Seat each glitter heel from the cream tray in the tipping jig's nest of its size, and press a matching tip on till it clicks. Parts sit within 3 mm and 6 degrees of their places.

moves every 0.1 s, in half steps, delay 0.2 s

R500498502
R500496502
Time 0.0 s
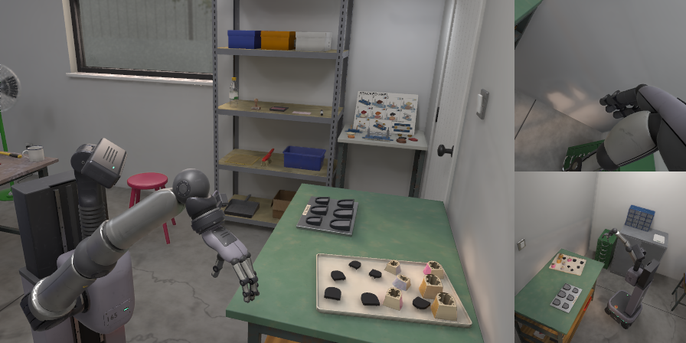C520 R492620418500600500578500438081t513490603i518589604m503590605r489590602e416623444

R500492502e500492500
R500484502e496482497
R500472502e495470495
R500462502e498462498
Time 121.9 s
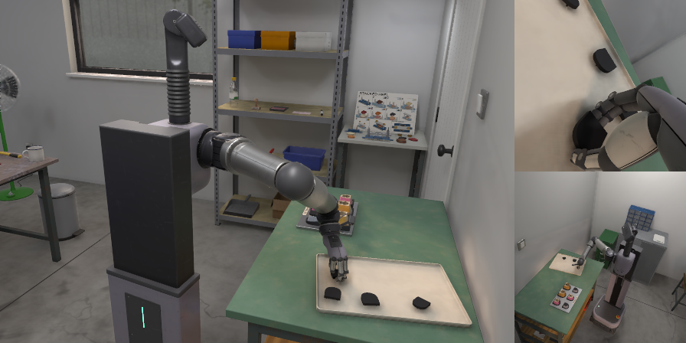C520 R563672506500600500517500401035t513510604i520559605m506557605r492534555e524589475

Ri499498500r500500498
R500492502
R500482504
R503460514500498500500m499496500r500501499
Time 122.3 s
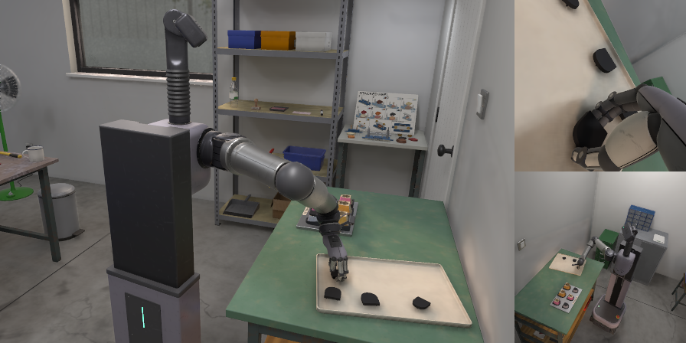C520 R563672506500600500517500401034t513512604i520559605m506557605r492534552e524589475

R505434531500492500500
R513412559500484500500
R522402592500476500500
R531412625500468500500
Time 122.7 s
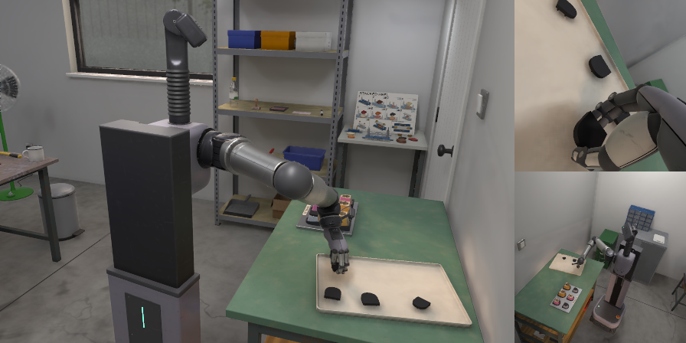C520 R563665508500600500519500402033t513512605i519559605m505557606r492534551e523588475

R537434650498460500500
R542460664498456500500
R541480672498454500500
R543492674500454500500
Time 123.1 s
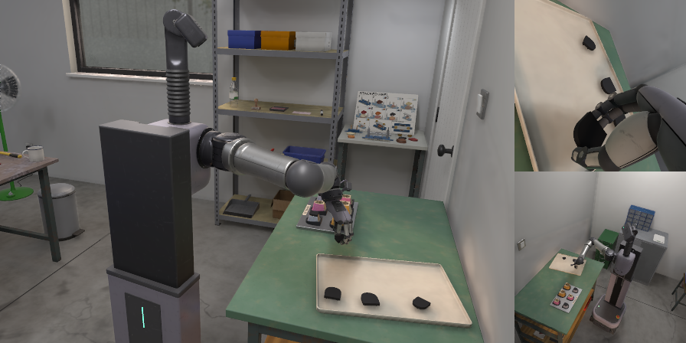C520 R569652528500600500537500407033t513512605i519559605m505557606r492535551e531589481

R541496674500454498500
R543498674500454498500
R541498674500452498500
R541498674500452500500
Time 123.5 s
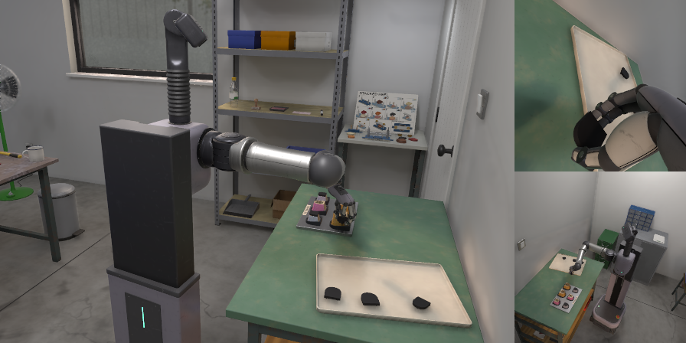C520 R576650556500600499559499419033t513512605i519559605m505557606r492535551e546590501

R541498674500452500500
R543498672500454498500e510502637
R543498672500454498500e500506637
R543500672500454498500e488512637
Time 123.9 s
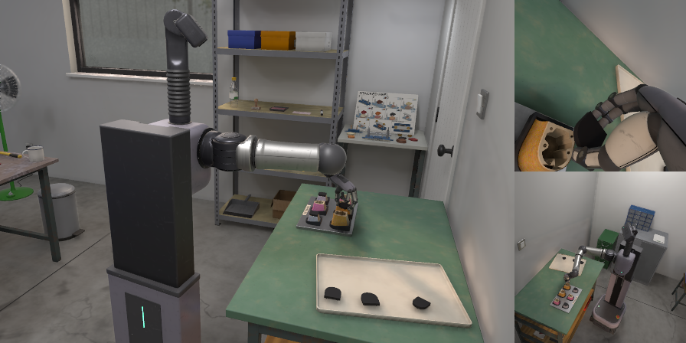C520 R582650581500600499576499436033t513512605i519559605m505557606r492535551e553590524

R541500670502452498500
R540502662502456498500
R536506644500460498500
R528512613500468498500
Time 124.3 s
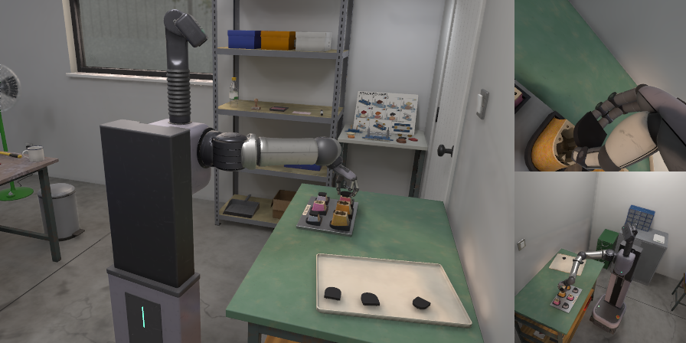C520 R590650613501600499592499460033t513512605i519559605m505557606r492535551e552591547

R521520580500476498500
R514522547502486498500t499504500m500497498r500500499
hold
hold
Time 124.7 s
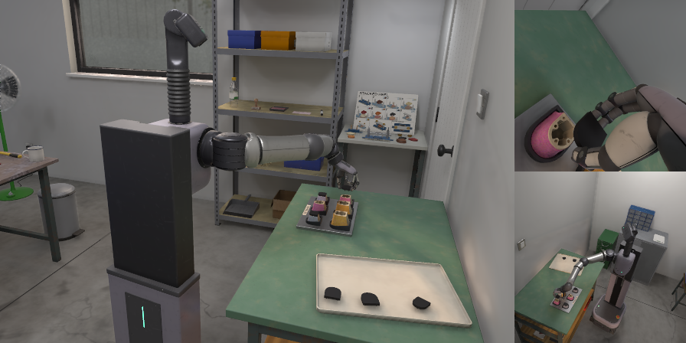C520 R595653631501600498597499477033t513512605i519559605m505557606r492535551e545593566

hold
hold
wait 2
R496498498
R496496496
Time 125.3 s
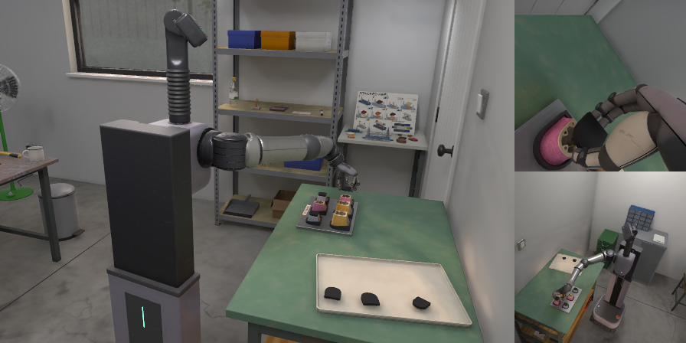C520 R596654633502600499598498479033t512511605i519558605m505556605r492535550e543595569

hold
hold
hold
hold
R498508502504498500500
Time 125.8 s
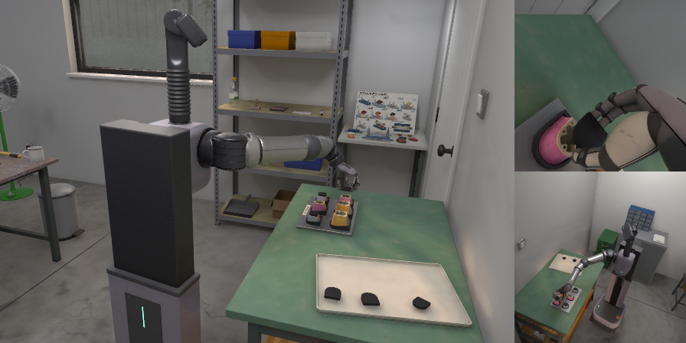C520 R596654633502600499598498479033t512511605i519558605m505556605r492535550e543595568

R498518502506498501500
R498526502
R498528500
R498522500
R498514500
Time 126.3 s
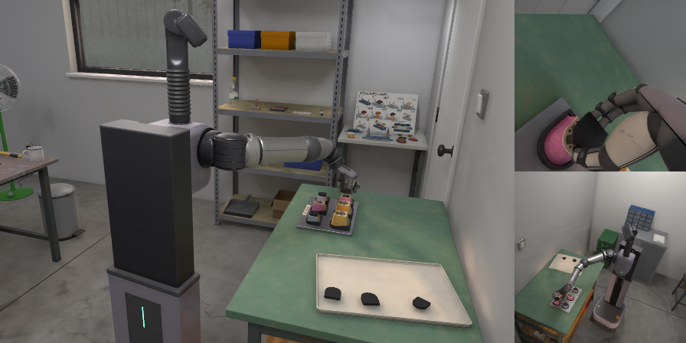C520 R596657633501600502598499479034t512511605i519558605m505556605r492535550e544596568

R498506500
hold
hold
hold
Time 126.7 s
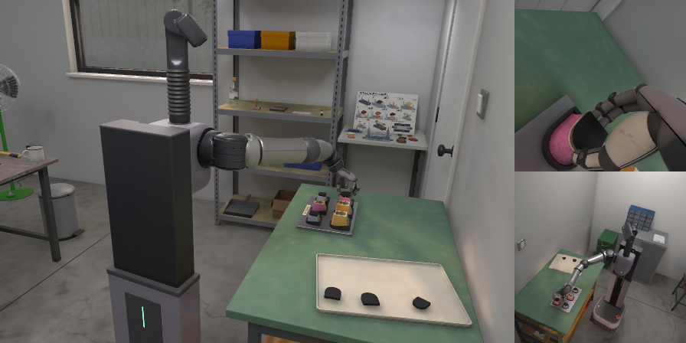C520 R596660633501600502598499479035t512510605i519559605m505557605r492535550e543597569

Rt500503500i500499500m500498500
R498496500t500501500i500499500m500499500
Rt500499500i500502500m500501500
Rt500497500i500503500m500503500
Rt500496500i500504500m500504500
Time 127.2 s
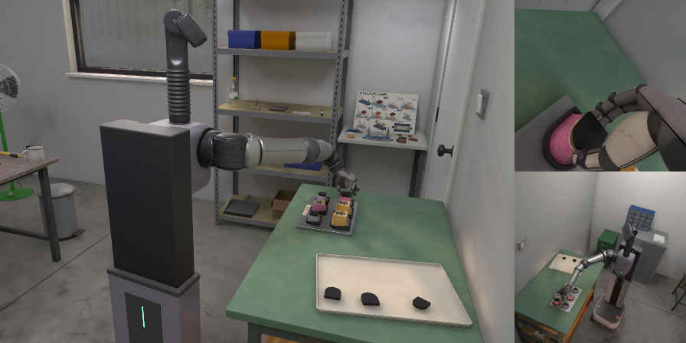C520 R596660633501600502598499479036t512509605i519559606m505558605r492535550e543597569

Rt500493500i500511500m500512500r500500501
Rt501492500i500514500m500516500r500499503
R496494500t501496500r500499504
R492480501498500500500t501500500r500500504
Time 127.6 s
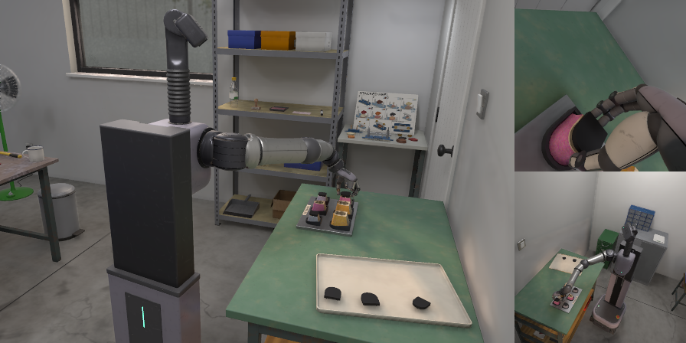C520 R596660633501600502598499479046t512505605i519564606m505563606r492535550e543597569

R490466501496500502500r500500503
R490466501
hold
hold
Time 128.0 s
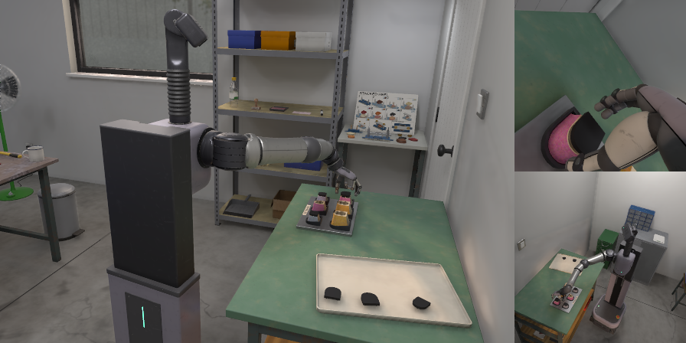C520 R595658633501600501598499479061t513502605i519576606m505576605r492534555e543596569

hold
hold
R498498500t500506500i500493500m500492500
R496500502t500510500i500489500m500488500
Ri500489500m500488500
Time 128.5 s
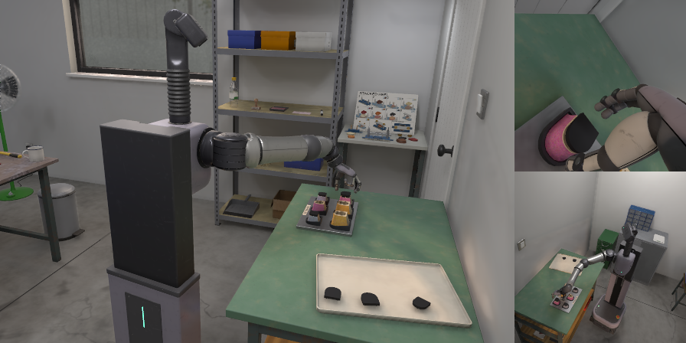C520 R595655633500600500598500480061t513502605i519576606m505576605r492534555e543595569

Rt500509500i500489500m500488500
R498500500t500510500i500488500m500487500
Rt500510500i500489500m500492500
Rt500511500i500494500m500494500
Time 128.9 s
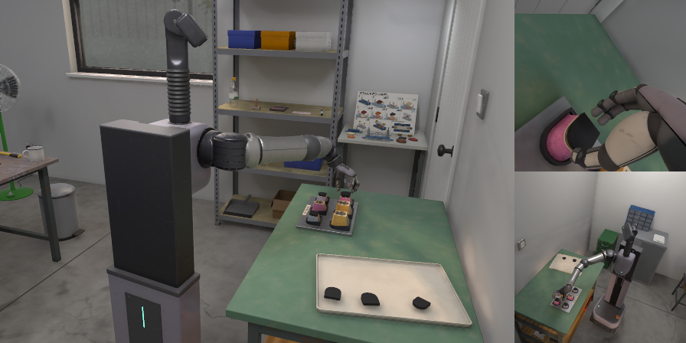C520 R594656634500600500598500479038t513512605i519563606m505563606r492534555e543595569

Rt500505499i500496499m500496499
R496500500t501517495i499490497m500490496r500500498
Rt500503499i500498499m500498499r499500500
Rt501514496i499494498m500495498r500500499
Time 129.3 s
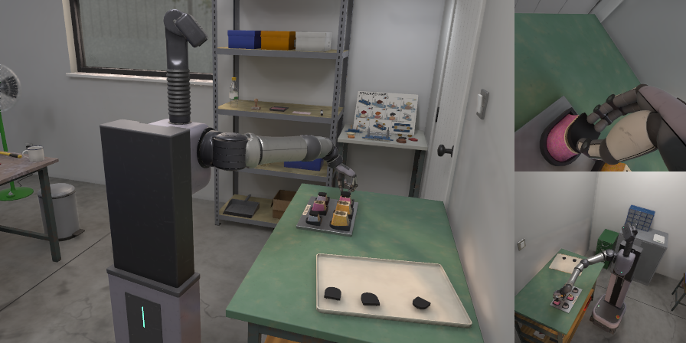C520 R594656634500600500598500479017t513523605i520553606m505553606r492534555e543595569

Rt499495502i501504501m500505502r500500501
R498500498t500503499i500499500m500499500r501500500
Rt499493503i501504502m500504502r500500501
R498506498t500495501
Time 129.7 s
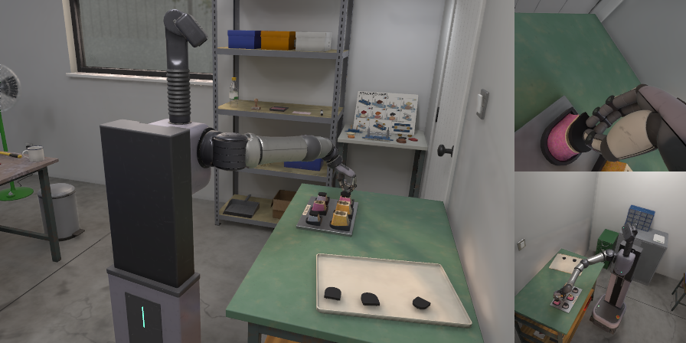C520 R594656634500600500598500479001t513534602i519548604m505548604r492534555e543595569

R498514500
R498526500
R498536500i500501500
R496542500
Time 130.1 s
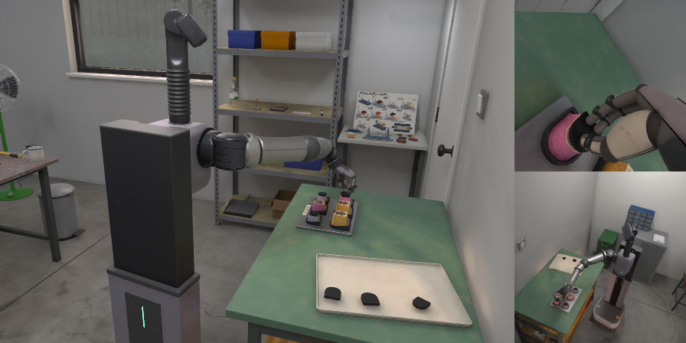C520 R594657634500600500598500479011t513527604i520551605m505551605r492534555e543596569

R498544500t500499501i500502500m501502500
R498542500
R500540500
R500524500t500501500i500498500m500499500
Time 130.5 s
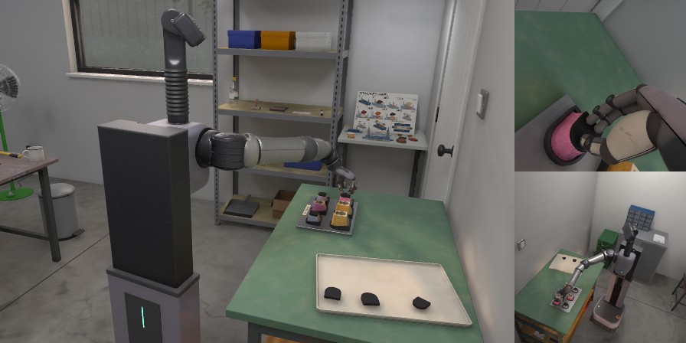C520 R594659634502600501598499479011t513528604i520552605m505552605r492534555e542597570

R502504500t501507498i499495499m499495499r500500498
R502482500t502513495i499492497m499492497
R500464500i499492498r500500497
R496458500t499492502i501503501m500504501r500500501
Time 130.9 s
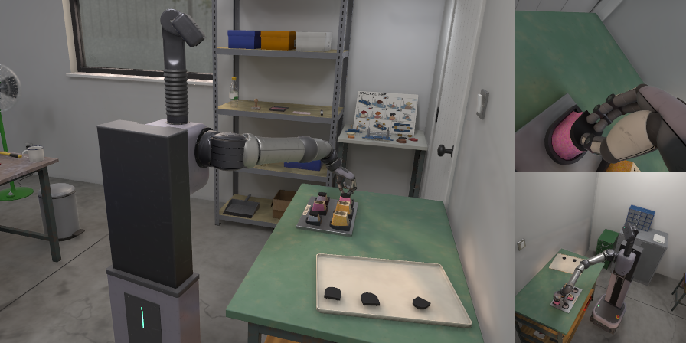C520 R594659634501600501598499479010t513529604i520552605m505551604r492534555e542597570

Ri501505502m501506503r500500502
Rt499489504
hold
Rm500501500
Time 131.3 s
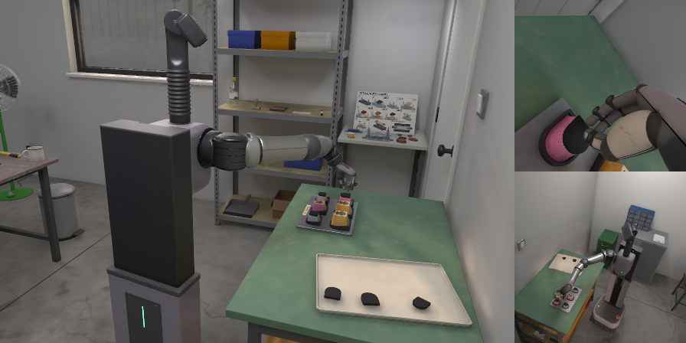C520 R594654634501600500598500480007t513531603i520550605m505550604r492534554e543594569

hold
R497492492t500492500i500508500m500508500
R500484482500502500500t500484500i500517500m500516500
R502478458500504500500t500480500i500520500m500520500
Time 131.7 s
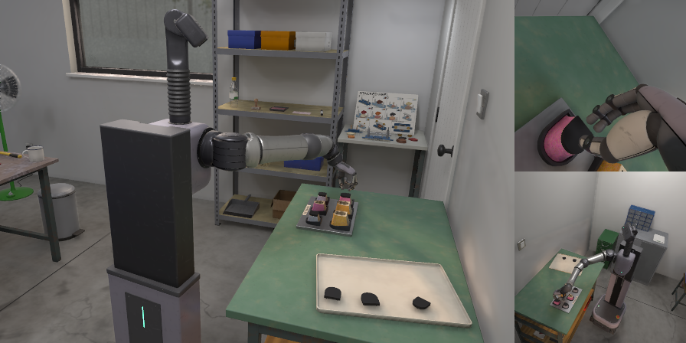C520 R594654634500600500598500480013t513526605i520552605m506552605r492534555e543594569

R504480432500508500500i500515500e534488427
R509484400500512500500e543492401
R511490370500516500500
R515494349500518500500
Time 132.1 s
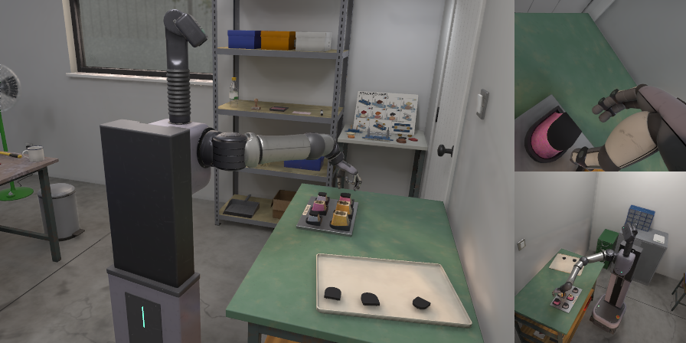C520 R595651629500600500597500478050t513508605i520571605m506571605r492534555e547592563

R514496337500520500500
R515498333500520500500
R513498332500520502500
R515498333500520500500
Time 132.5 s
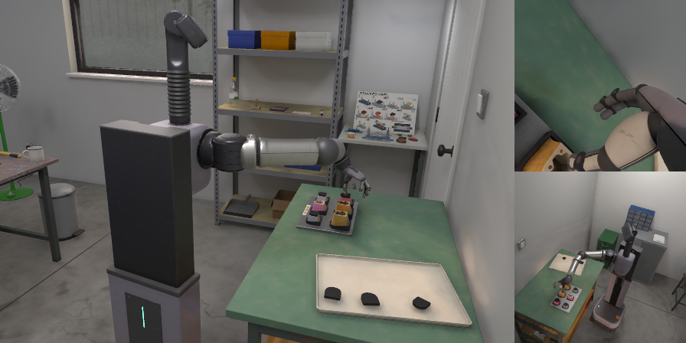C520 R598650606501600500595499469056t513505605i520574605m506573605r492534555e553591542

R515498333500520502500
R515498333500520500500
R515498333498520500500e462502378
R515500333498520500500e456500388
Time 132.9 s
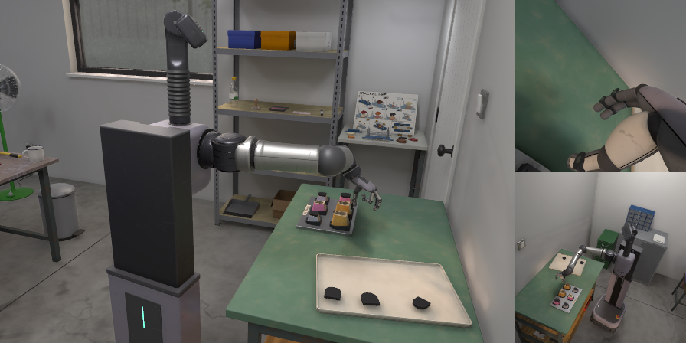C520 R600650579501600500591500458056t513505605i520574605m506573605r492534555e552590518

R516500335498520500500e447498395
R516498335500520500500e442496401
R517498333500520500500
R517498333500520500500
